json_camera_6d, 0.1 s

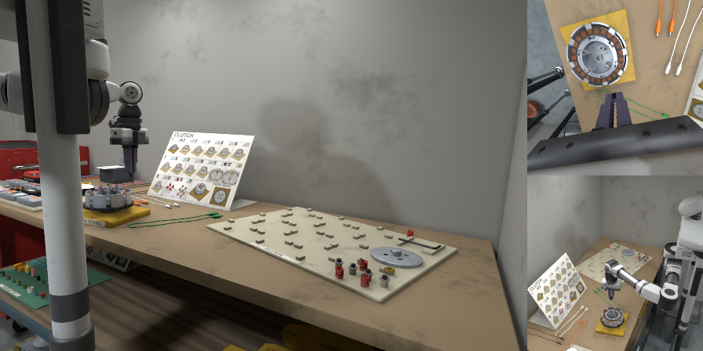R -405 -21 1012, -3 99 14, 36 -11 93, 6. Base. Camera 299, 4 -99 -14
{"arm": {"position": [-0.405, -0.021, 1.012], "rotation": [-0.932, -0.080, 0.353, 0.361, -0.114, 0.926], "gripper": 0.006}, "base": [0.000, 0.000, 0.000]}

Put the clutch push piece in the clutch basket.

{"arm": {"position": [-0.453, -0.021, 1.015], "rotation": [-0.931, -0.082, 0.355, 0.363, -0.110, 0.925], "gripper": 0.000}, "base": [0.000, 0.000, 0.000]}
